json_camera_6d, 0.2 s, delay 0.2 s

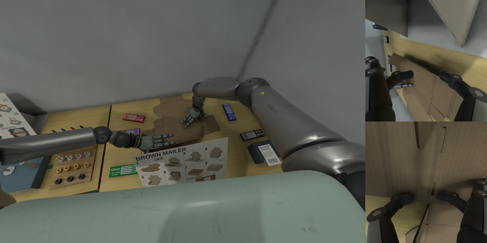R 96 -8 907, 1 54 84, -90 38 -23, 43, tips 0 -32 129, 23 101 131, 0 28 130, -23 100 131. L -116 149 701, 69 30 66, -69 55 48, 50, tips 0 36 133, 23 -98 133, 0 -32 131, -23 -100 132. Base. Head -6 57. Camera 1538, 0 -55 -84
{"right": {"position": [0.096, -0.008, 0.907], "rotation": [0.446, 0.753, -0.484, -0.895, 0.379, -0.235], "gripper": 0.043, "thumb": [0.000, -0.032, 0.129], "index": [0.023, 0.101, 0.131], "middle": [0.000, 0.028, 0.130], "ring": [-0.023, 0.100, 0.131]}, "left": {"position": [-0.116, 0.149, 0.701], "rotation": [0.214, 0.782, -0.585, -0.689, 0.545, 0.478], "gripper": 0.050, "thumb": [0.000, 0.036, 0.133], "index": [0.023, -0.098, 0.133], "middle": [0.000, -0.032, 0.131], "ring": [-0.023, -0.100, 0.132]}, "base": [0.000, 0.000, 0.000], "head": [-0.097, 0.993]}

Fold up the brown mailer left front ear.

{"right": {"position": [0.097, 0.001, 0.918], "rotation": [0.443, 0.752, -0.489, -0.896, 0.388, -0.214], "gripper": 0.048, "thumb": [0.000, -0.032, 0.131], "index": [0.023, 0.103, 0.126], "middle": [0.000, 0.033, 0.135], "ring": [-0.023, 0.102, 0.127]}, "left": {"position": [-0.107, 0.168, 0.740], "rotation": [0.267, 0.801, -0.536, -0.645, 0.562, 0.517], "gripper": 0.043, "thumb": [0.000, 0.034, 0.132], "index": [0.023, -0.102, 0.130], "middle": [0.000, -0.026, 0.130], "ring": [-0.023, -0.102, 0.129]}, "base": [0.000, 0.000, 0.000], "head": [-0.096, 0.993]}
